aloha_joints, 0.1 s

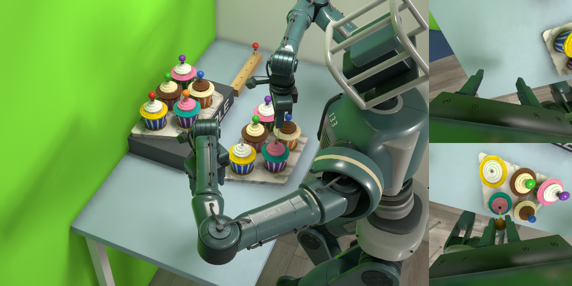R joints 105 29 -88 127 106 -89 68, 300 -65 204, 1 0 -100, 50 -87 1, 21. L joints 93 55 -86 119 94 -95 33, 393 215 167, 0 1 -100, -51 -86 0, 71. Torso joints 363. Base. Camera -69 1121 1381, 30 -63 -72, -91 -42 -2
[1.621, 0.967, -1.505, 2.071, 1.647, -1.657, 0.574, 0.65, 1.834, 0.513, -1.544, 2.218, 1.843, -1.561, 1.187, 0.19, 0.363, 0.000, 0.000, 0.000]

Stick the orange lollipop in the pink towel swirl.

[1.621, 0.967, -1.504, 2.071, 1.647, -1.657, 0.574, 0.65, 1.836, 0.512, -1.576, 2.239, 1.802, -1.530, 1.202, 0.17, 0.363, 0.000, 0.000, 0.000]
